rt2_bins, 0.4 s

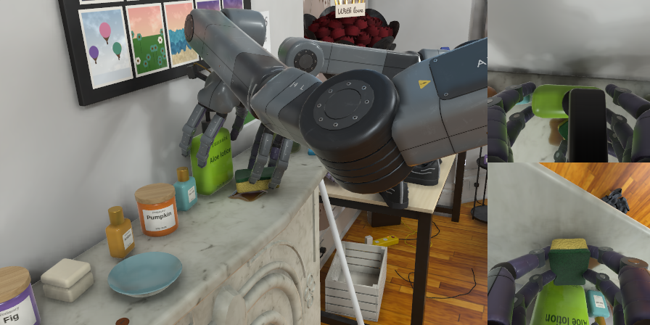R 714 -53 34, 30 19 -93, -53 85 0, 46, tips 22 -32 176, 22 34 176, -22 33 176, -22 -33 176. L 814 -8 113, 44 -12 -89, 1 -99 14, 113, tips 22 69 176, 22 -63 176, -22 -66 176, -22 65 176. Camera 251 774 417, 49 -80 -35, -86 -50 -7

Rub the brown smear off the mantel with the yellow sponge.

0 130 152 122 128 128 128 203 128 127 128 128 128 128 128 128 128 128 128 128 128 128 128 128 128 128 90 128 128 128 128 128 128 128 128 128 128 128 128
